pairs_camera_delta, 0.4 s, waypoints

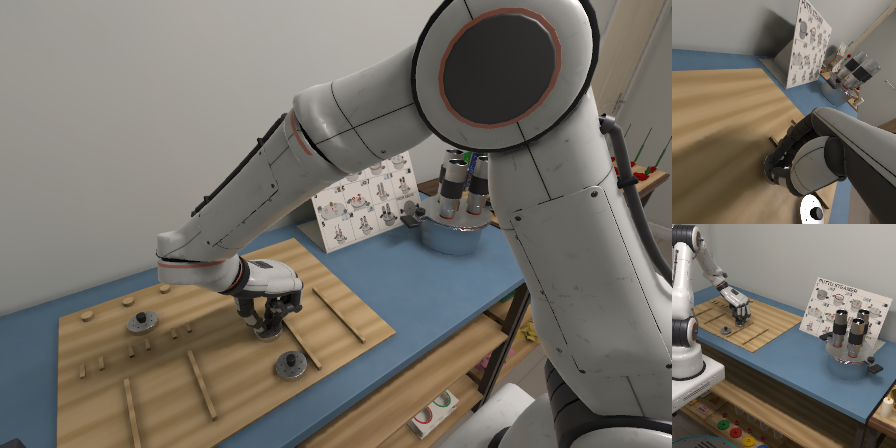R -146 203 691, -2 86 51, 56 -41 72, 12, tips 22 50 177, 33 84 178, 9 82 178, -14 58 94, -30 55 84. Base. Camera 571, 2 -86 -50

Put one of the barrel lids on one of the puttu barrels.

position x=+0 y=+0 z=+0 grip=-1 thumb thumb_x=+0 thumb_y=-1 thumb_z=+0 index index_x=+0 index_y=-7 index_z=+0 middle middle_x=+0 middle_y=+1 middle_z=+0 ring ring_x=+0 ring_y=+0 ring_z=+0 little little_x=+0 little_y=+0 little_z=+0 | base forward=+0 left=+0 turn_left=+0.0
